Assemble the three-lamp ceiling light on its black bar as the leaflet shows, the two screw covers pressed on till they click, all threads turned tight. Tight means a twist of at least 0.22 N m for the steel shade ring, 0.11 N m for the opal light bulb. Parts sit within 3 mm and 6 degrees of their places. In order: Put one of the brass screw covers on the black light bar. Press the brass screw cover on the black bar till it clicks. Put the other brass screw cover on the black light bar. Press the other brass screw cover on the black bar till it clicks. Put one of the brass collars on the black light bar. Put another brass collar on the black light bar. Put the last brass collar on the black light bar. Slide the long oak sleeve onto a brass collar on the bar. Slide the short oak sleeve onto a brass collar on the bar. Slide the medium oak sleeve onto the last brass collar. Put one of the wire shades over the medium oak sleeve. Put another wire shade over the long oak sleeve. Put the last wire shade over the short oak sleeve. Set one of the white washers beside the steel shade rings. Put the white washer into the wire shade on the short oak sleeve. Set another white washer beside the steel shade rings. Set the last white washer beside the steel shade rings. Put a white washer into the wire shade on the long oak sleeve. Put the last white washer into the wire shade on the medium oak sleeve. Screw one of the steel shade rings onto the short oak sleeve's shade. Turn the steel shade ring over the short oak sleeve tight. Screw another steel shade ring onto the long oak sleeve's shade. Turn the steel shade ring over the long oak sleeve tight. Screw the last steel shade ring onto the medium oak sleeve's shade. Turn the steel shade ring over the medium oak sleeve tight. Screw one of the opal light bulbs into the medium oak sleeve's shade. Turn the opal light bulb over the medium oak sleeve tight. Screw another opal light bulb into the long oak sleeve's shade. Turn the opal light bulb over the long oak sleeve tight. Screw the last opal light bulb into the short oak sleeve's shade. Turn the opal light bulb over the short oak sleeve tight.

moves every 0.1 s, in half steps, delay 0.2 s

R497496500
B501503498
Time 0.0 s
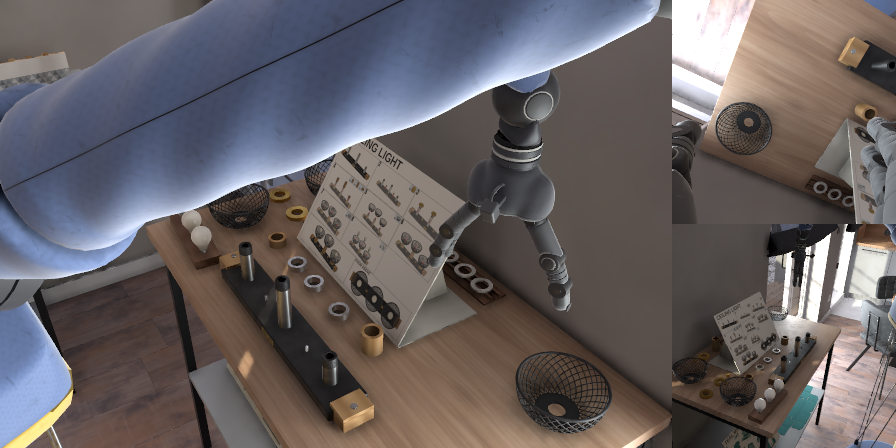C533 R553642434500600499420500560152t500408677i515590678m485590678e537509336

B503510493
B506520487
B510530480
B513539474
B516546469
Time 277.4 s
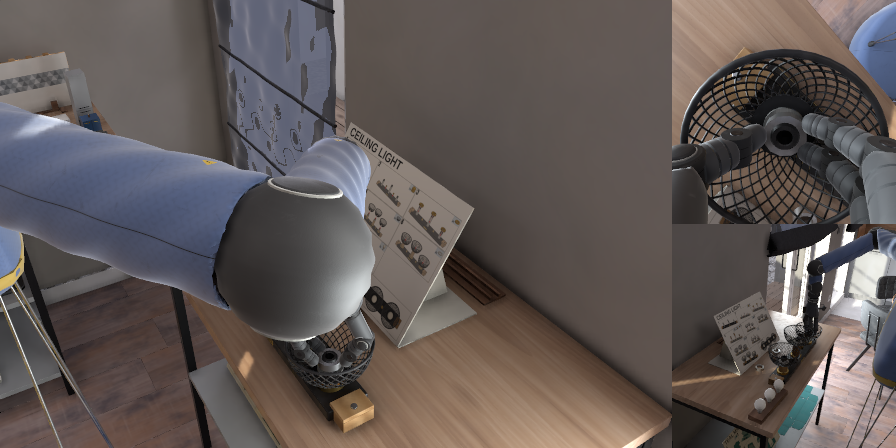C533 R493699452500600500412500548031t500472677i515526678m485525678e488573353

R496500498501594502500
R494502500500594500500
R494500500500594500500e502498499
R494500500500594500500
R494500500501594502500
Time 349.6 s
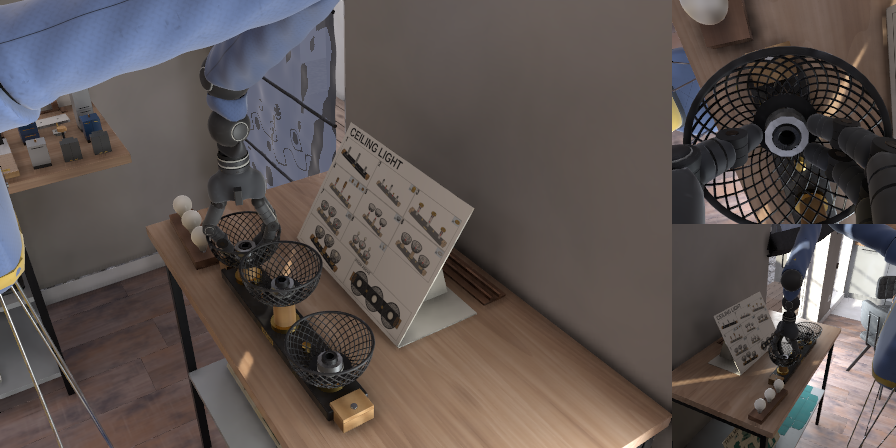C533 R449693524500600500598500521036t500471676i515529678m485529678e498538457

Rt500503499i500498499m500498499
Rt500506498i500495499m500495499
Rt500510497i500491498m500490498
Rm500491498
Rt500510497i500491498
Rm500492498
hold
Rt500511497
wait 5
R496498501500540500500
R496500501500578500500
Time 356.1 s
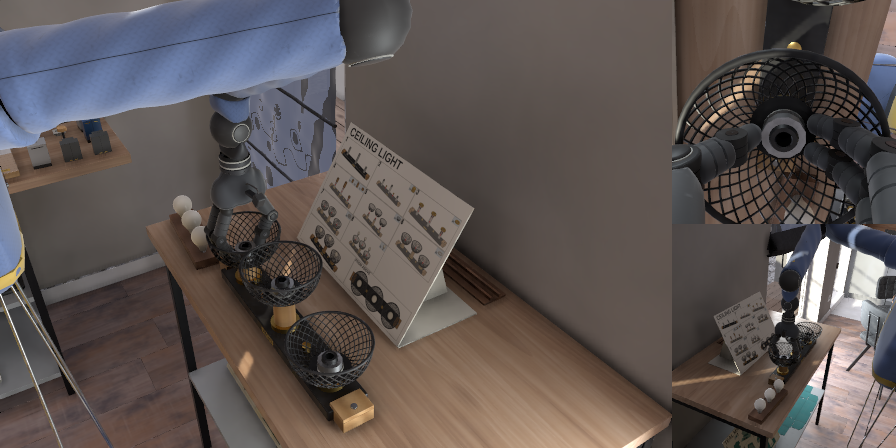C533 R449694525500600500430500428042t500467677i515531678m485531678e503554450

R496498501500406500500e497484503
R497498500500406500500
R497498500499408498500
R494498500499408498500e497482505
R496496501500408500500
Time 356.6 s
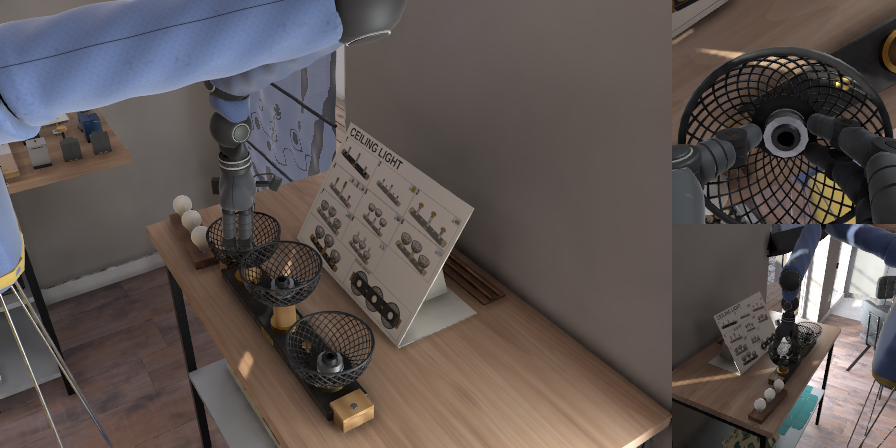C533 R449694525500600500522500402042t500467677i515531678m485531678e502549452

R496496501500408500500e495480504
R496498498500408500500
R497498500500406500500e495482504
R497498500500406500500t500504500i500497500m500496500
R497498500500406500500t500506500i500495500m500495500e495482504
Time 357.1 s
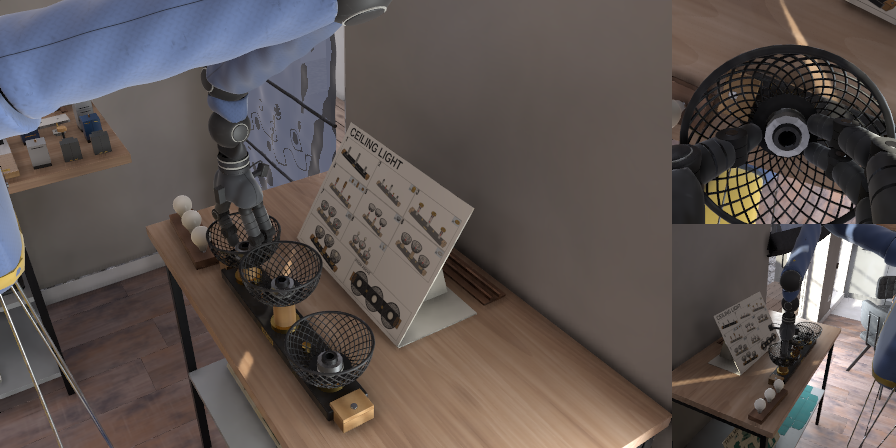C533 R448694525500600500585500448042t500467677i515531678m485531678e500543455

R496498498500406500500m500495500
R497496500500426500500t500502500i500495500m500495500
R497496500500462500500t500502499i500498499m500499499
Rt500506498i500495498m500496498
R496498501t500510497i500492498m500493498
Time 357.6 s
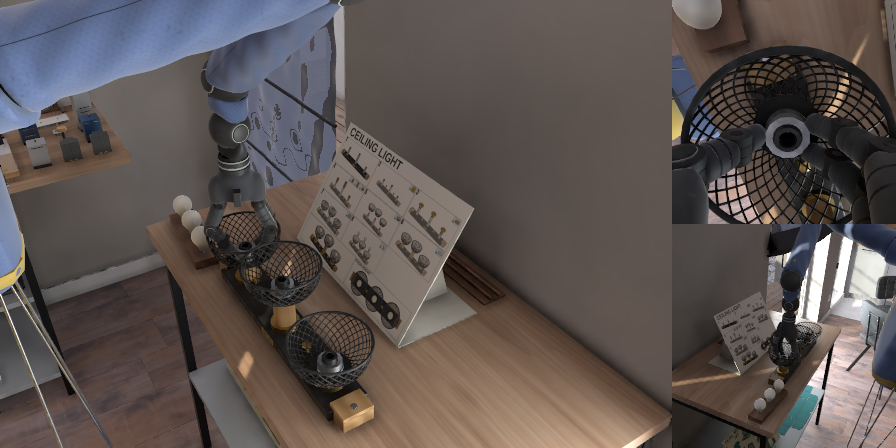C533 R449694524500600500597500523034t500471677i515529679m485527679e499539457

Ri500491498
R497496503502518499500t500507498i500492498m500494499e502502496
R497496503500556500500t500508497m500493498
R497498503500584500500t500509497i500491498
R497498503500594500500t500510497m500492498e510522484
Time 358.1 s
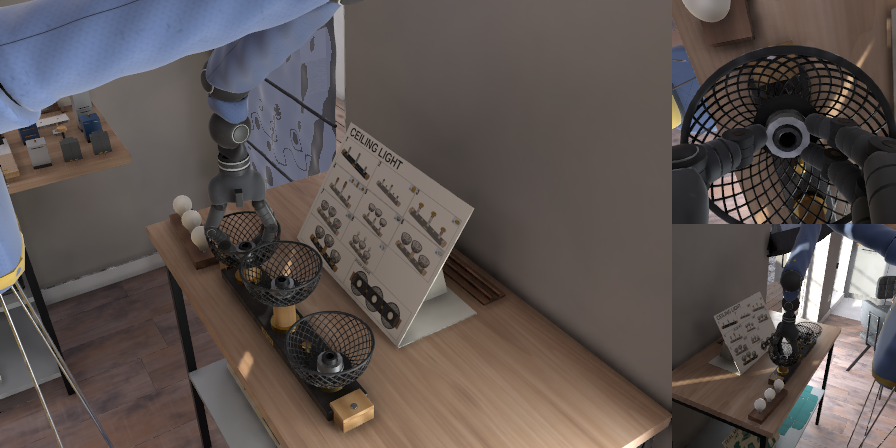C533 R449694524500600500599500513032t500473676i515529678m485527678e499540457

R497498503500594500500i500491497
R497498503500592500500
R497496503500594500500e508520485
R498498501500594500500
R498498501500592500500
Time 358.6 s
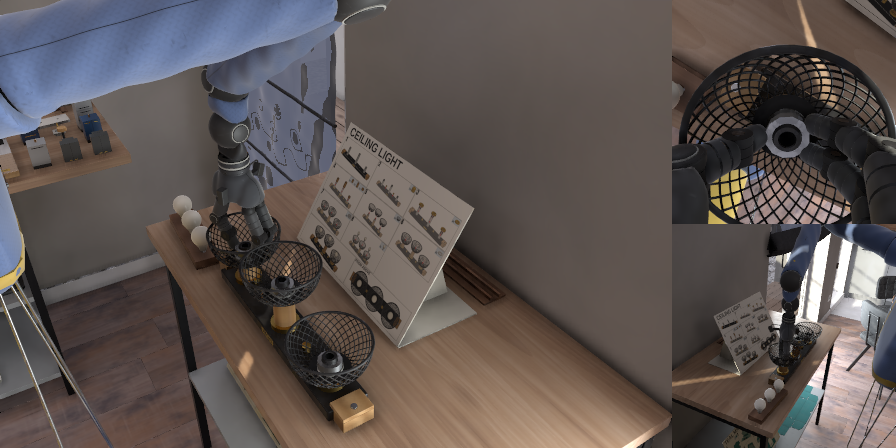C533 R449694525500600500573500432032t500473676i515528678m485526678e501546454

R497496500500594500500e507520486
R497498500500594500500
R497498500500592500500
R497498500500592500500e503518492
R497498500500594500500
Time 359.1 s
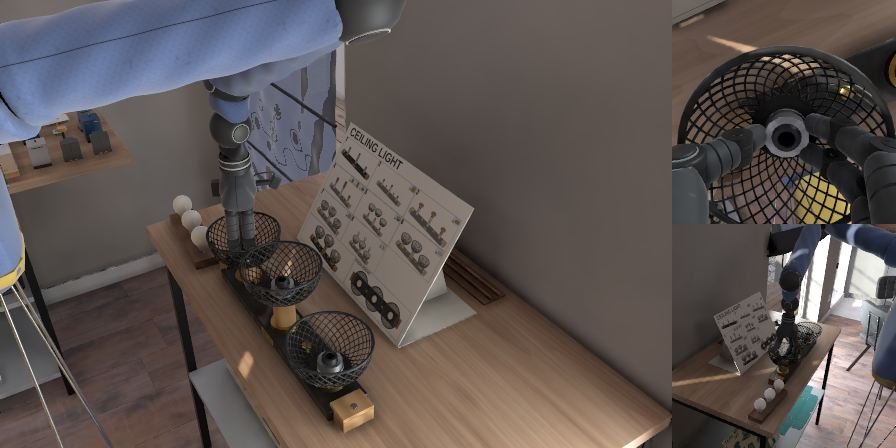C533 R449694525500600501483501401032t500473677i515528678m485526678e503552451

R497496500500594500500
R497498497498592501500e505520488
R496498498498592501500
R496498498500594500500
R496498498500594500500e505518488
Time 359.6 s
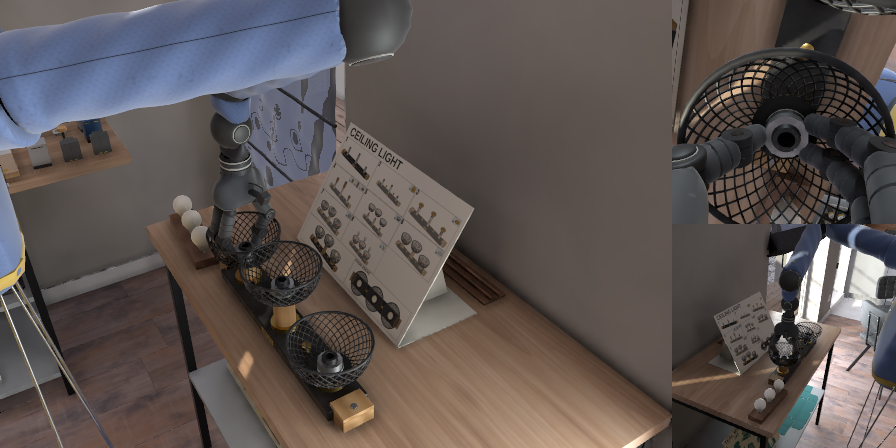C533 R450694525500600500417500444032t500472677i515528678m485525678e504556448

R496498498498594501500
R496498498498592501500
R495498497498592501500e502522490
R493498498500592500500
R493498498500594500500e504516489
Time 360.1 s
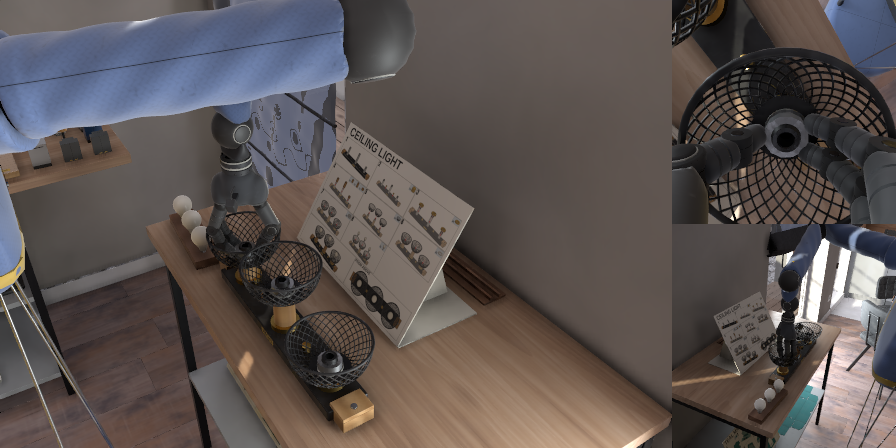C533 R450694525500600500405500530032t500472677i515528678m485525678e505561446

R493498498498594501500
R493498498498594501500
R493498498501594502500e503520485
R492498499501592502500
R492498499500592500500
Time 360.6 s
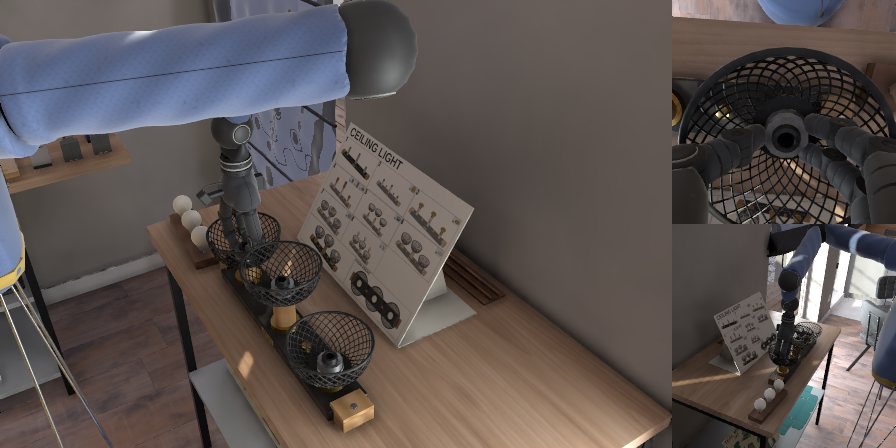C533 R450694524500600500465500594032t500472677i515528678m485525678e506566444

R493498501500592500500e502520490
R493498501500574500500t500506498i500495499m500496499
R493498501500538500500t500501500i500499500m500499500
Rt500498500i500501500m500501500
R494498502501500502500t500497500i500502500m500502500
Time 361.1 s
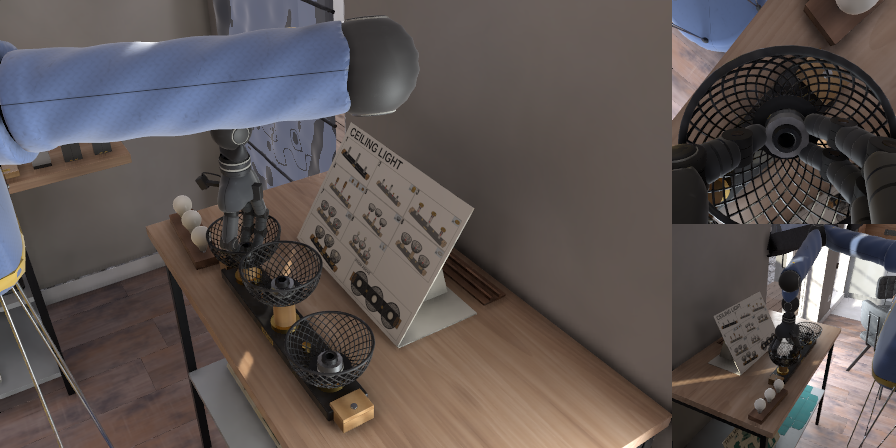C533 R449694524500600499541500591032t500472677i515529678m485526678e506570443

R494498502501482502500t500496500i500503500m500504500
R496498501500444500500e500488500
R497498500499416498500i500501500
R498498501499406498500i500499500
R498498501500406500500e499488498
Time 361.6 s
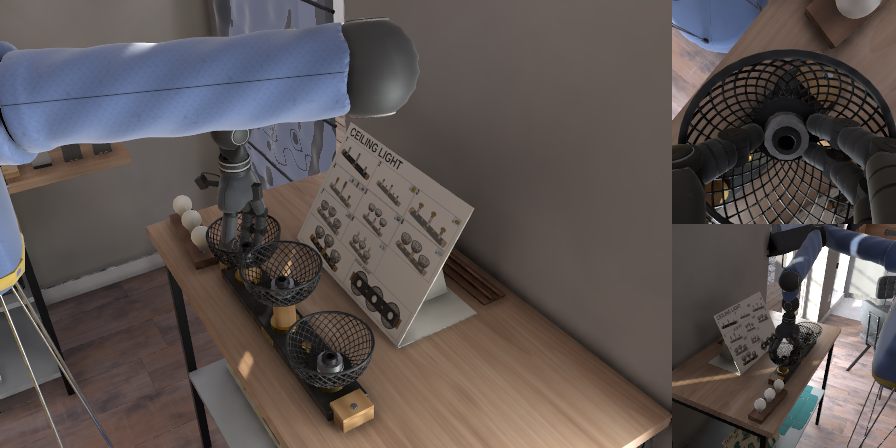C533 R449694524500600500515500599040t500468677i515532678m485530678e506568444

R501496502500406500500
R500496500500408500500t500499500m500501500e500480497
R498496501500408500500i500501500
R497498503502408499500
R496500501500406500500e498484501
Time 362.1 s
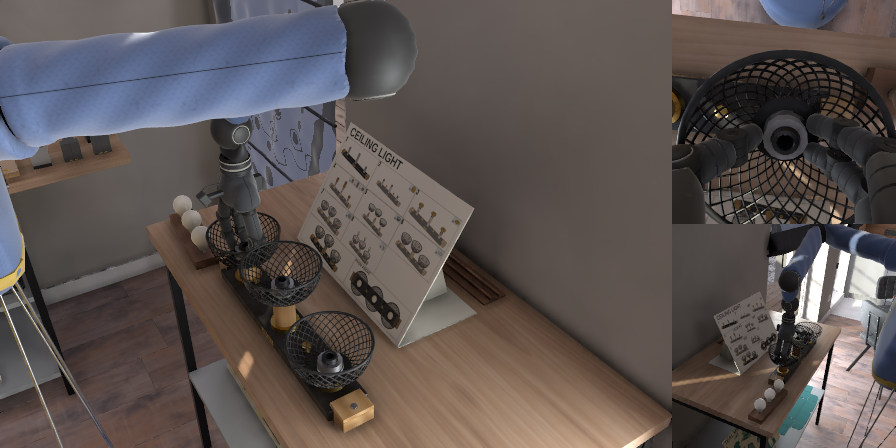C533 R449694524500600500426500567041t500467677i515531678m485531678e505563445

R498498501499406498500
R497496503500408500500
R497496503500408500500e498486501
R498498501502406499500
R497498503502406499500e497484503
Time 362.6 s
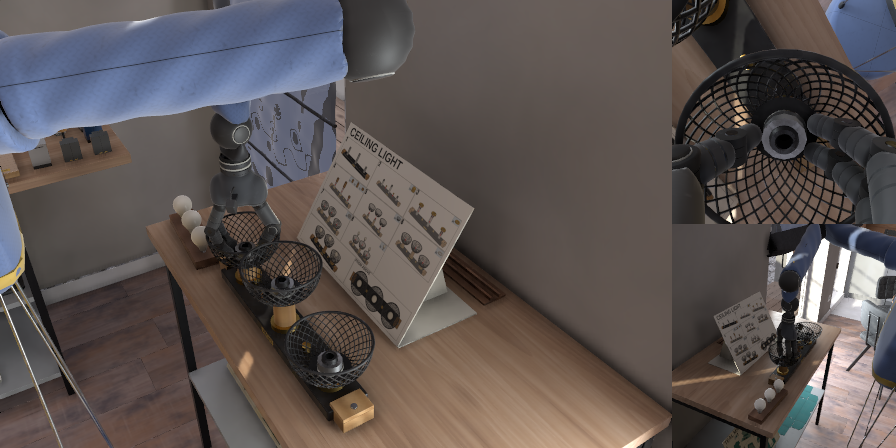C533 R449694525499600500400499493042t500467677i515531678m485531678e504558448

R496498501499408498500
R496496501499408498500
R495496504500408500500e495482507
R496498501500406500500
R496498501500406500500
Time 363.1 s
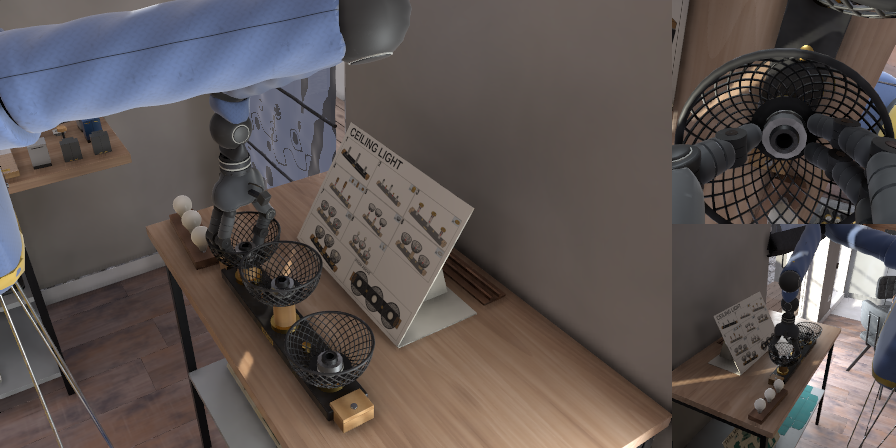C533 R449694525500600500451500413042t500467677i515532678m485531678e503553451

R496498501500408500500e498482501
R497498500500408500500
R494498500500408500500
R494498500500406500500e495482504
R497496500502406499500
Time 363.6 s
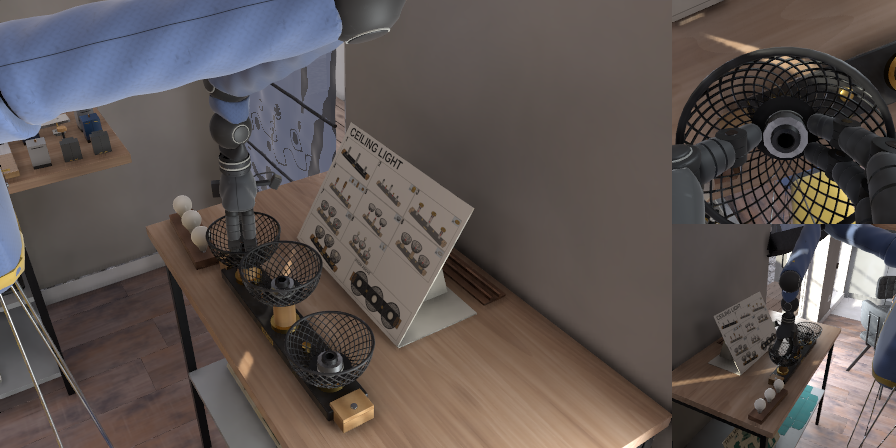C533 R449695525500600500529500404042t500467677i515532678m485531678e502549453

R497496500502406499500
R496498498500408500500e494480508
R496498498499408498500t500504500i500497500m500496500
R498496501499408498500t500505500i500495500m500495500
R497498500500408500500t500505500m500495500
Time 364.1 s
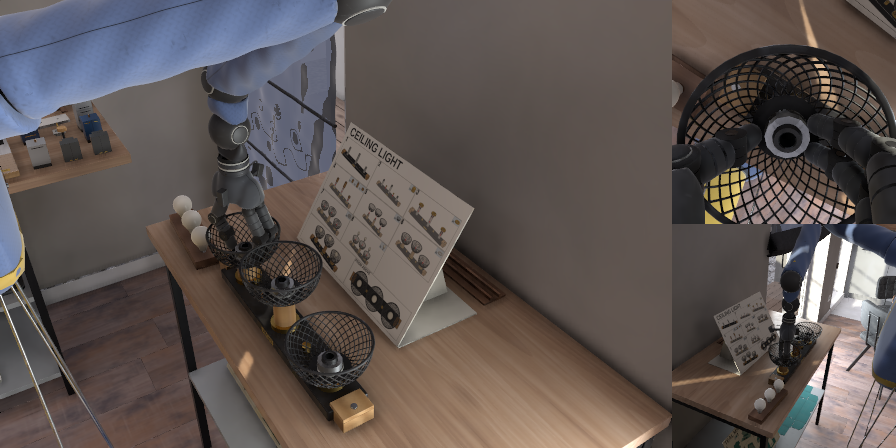C533 R449694525500600500596500471041t500467677i515531678m485531678e500542457

R497498500500424500500t500505500i500501500m500499500e497486500
R497498500500462500500t500502499i500499499m500498499
Rt500506498i500495499m500495498
R498498501500500500500t500509497i500492498m500491498
Rt500511496i500491498m500490497
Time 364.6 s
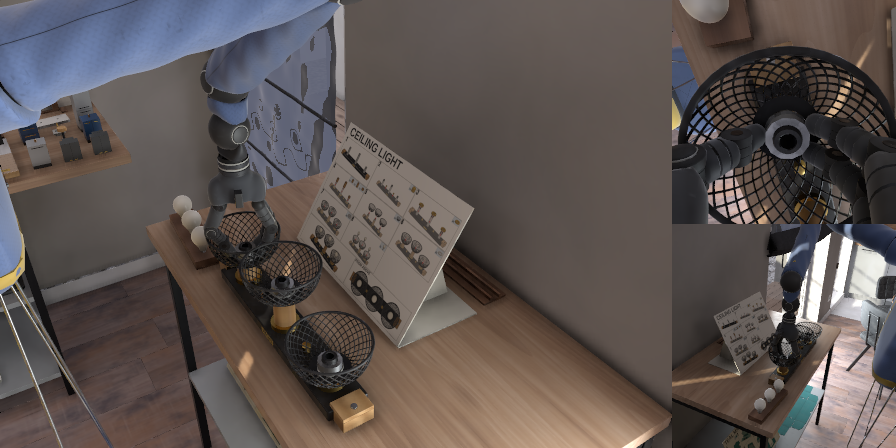C533 R449695525500600500597500523034t500472677i515528678m485528678e498539458

R497496500
hold
R496496501500504500500t500511497
R496496501500536500500
R497496503500572500500e508516488
R498496501500590500500
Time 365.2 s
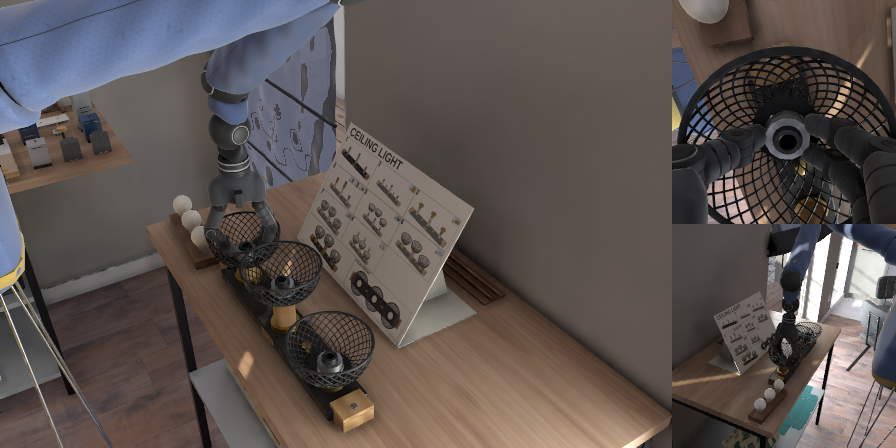C533 R448695525500600500600500504032t500473676i515528678m485528678e499540457

R497496503500594500500
R497498500500592500500e508520485
R497496500500594500500
R497496500500594500500
R497498500500592500500e508522485
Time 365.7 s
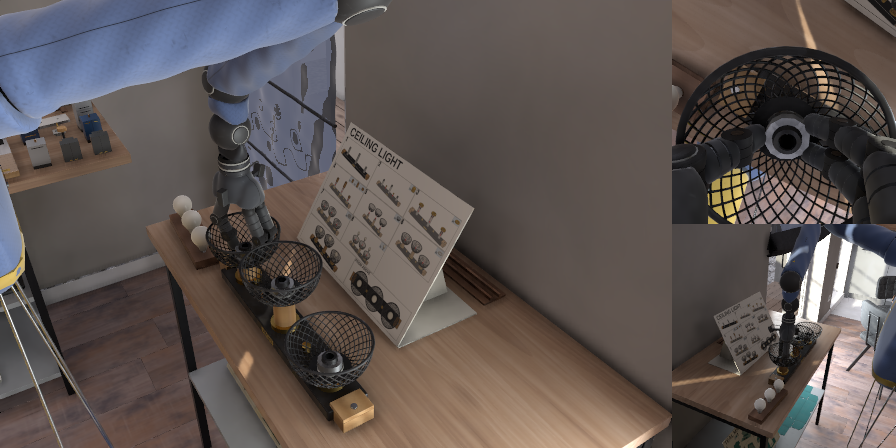C533 R449695525500600500572500431033t500472677i515527678m485527678e501546454

R497498500500592500500
R496496498498592501500e505520490
R496496498498594501500
R496498498500594500500
R496498498500594500500e505520488
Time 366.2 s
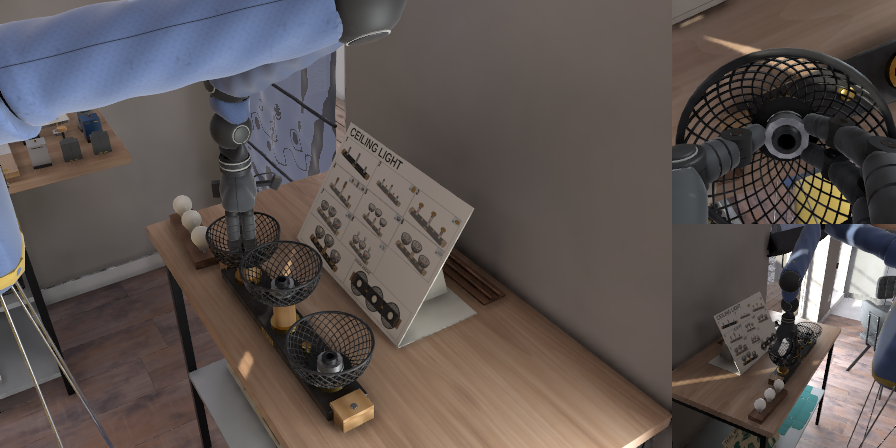C533 R449695525500600500491500400032t500472677i515527678m485527678e503551452

R496498498500592500500
R494498500500594500500
R494498500500592500500e505520490
R494498500498592501500
R493498498498594501500i500494499m500493499
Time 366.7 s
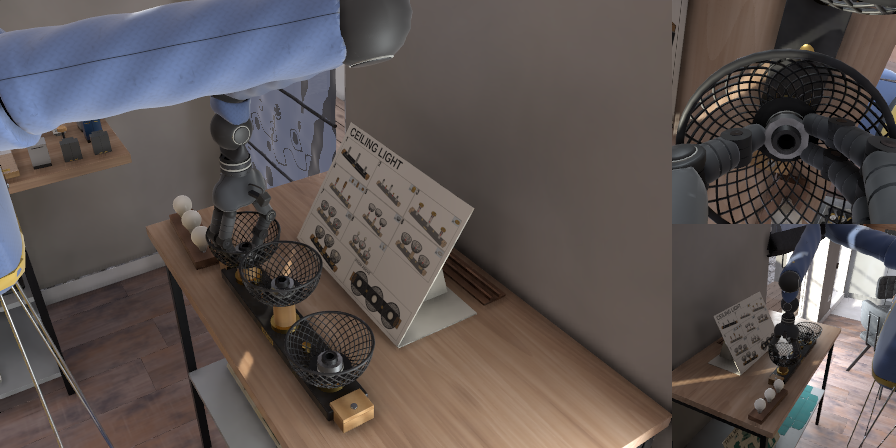C533 R450695525500600500417501445032t500471677i515526678m485527678e504556449

R493498498500594500500e505520485
R493498498500594500500
R494498500500594500500e505518488
R494498500501592502500
R494498500501592502500
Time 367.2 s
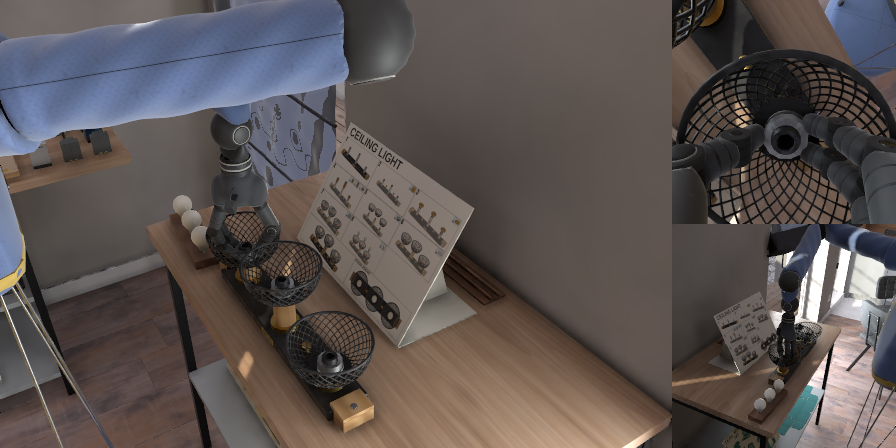C533 R450695525500600500405500531033t500471677i515526678m485526678e505561447

R493498501500592500500e502518493
R493498501500592500500
R493498501500594500500e504516489
R493498501500594500500
R493498501500592500500
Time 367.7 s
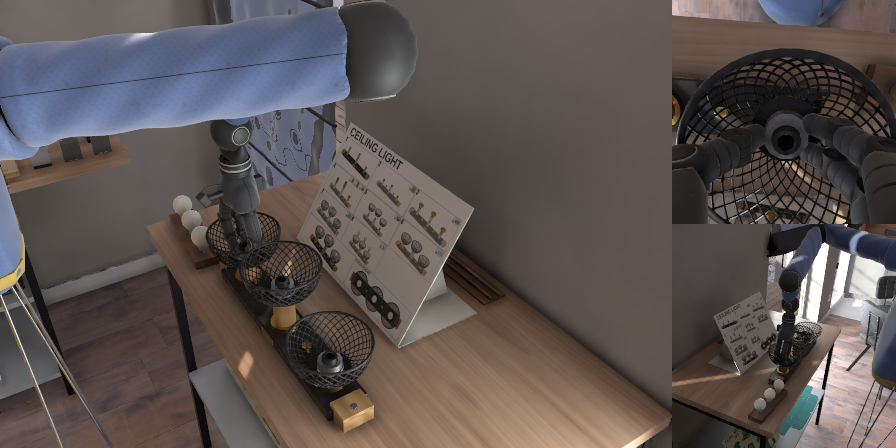C533 R449695524500600500464500593033t500471677i515526678m485527678e506566444

R493498501501594502500e502516487
R494498502501590502500t500510497i500495499m500494499
R494498502500556500500t500504499i500498499m500498499
R496498501500518500500t500499500i500501500m500501500
Rt500498500i500502500m500502500
